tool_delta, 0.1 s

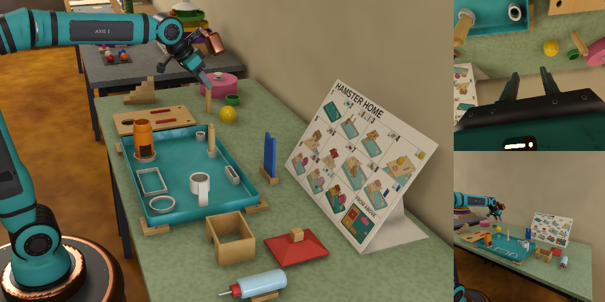R -70 542 1440, 49 84 25, -47 1 88, 43. Base. Camera 739, 0 48 88, 100 0 0

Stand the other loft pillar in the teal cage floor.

R486573522494504492500 B500500500
